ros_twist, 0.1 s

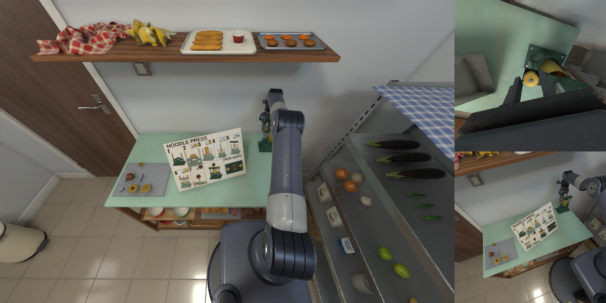R 727 -91 189, 0 0 -100, 54 -84 0, 37. Base. Head 0 52. Camera 18 153 849, 62 0 -79, 0 -100 0

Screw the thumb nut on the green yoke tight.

twist: {linear: {x: 0.000, y: 0.001, z: 0.003}, angular: {x: 0.00, y: 0.00, z: 2.00}}
gripper: {position: 0.037}
cmd_vel: {linear: {x: 0.000, y: 0.000}, angular: {z: 0.00}}
head: {pan: 0.00, tilt: 0.00}
